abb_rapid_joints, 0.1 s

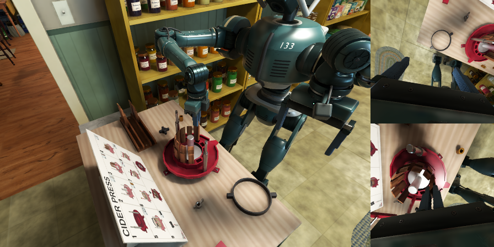R joints 95 30 -96 106 -86 85 -34, 419 -81 936, 0 0 -100, -94 -34 0, 6. L joints 113 59 -89 109 -71 106 -127, 400 269 1096, -1 0 -100, 0 -100 0, 110. Torso joints 369. Base. Camera 828 327 1438, -49 -57 -66, -74 67 -4
T_ROB_R: MoveAbsJ [95.5,29.9,-96.4,106.4,-86.5,85.2,-33.6], vmax, fine, tool0;
T_ROB_R: g_MoveTo 6.2;
T_ROB_L: MoveAbsJ [113.5,59.0,-88.8,108.6,-70.9,106.3,-127.4], vmax, fine, tool0;
T_ROB_L: g_MoveTo 110.0;
Set_torso [369.0];
Set_base [0.0,0.0,0.0];

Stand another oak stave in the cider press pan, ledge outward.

T_ROB_R: MoveAbsJ [95.2,29.9,-96.6,106.5,-86.8,84.9,-33.5], vmax, fine, tool0;
T_ROB_R: g_MoveTo 0.2;
Set_base [-0.1,-0.1,0.0];
